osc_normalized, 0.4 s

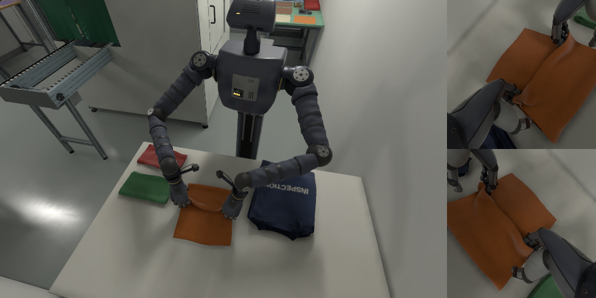R 542 -135 857, -43 -5 -90, 80 44 -41, 40, tips 15 19 124, 21 75 126, 4 74 125, -12 75 122, -28 77 109. L 526 71 858, -43 -5 -90, -88 23 41, 40, tips 15 -19 124, 21 -75 126, 4 -73 126, -12 -75 121, -27 -77 109. Base. Camera 959 200 1767, -62 -23 -75, -34 94 -1

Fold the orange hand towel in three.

[0.161, 0.023, -0.023, 0.043, -0.327, 0.000, 0.16, 0.000, 0.000, 0.000, 0.000, 0.000, 0.000, 0.000, 0.000, 0.000, 0.000, 0.000, 0.000, 0.000, 0.000, 0.000, 0.112, -0.002, -0.021, 0.041, -0.324, -0.001, 0.18, 0.000, 0.000, 0.000, 0.005, 0.006, -0.001, -0.003, -0.001, 0.006, 0.000, 0.000, 0.000, 0.000, 0.000, 0.000, 0.000, 0.000, 0.000]
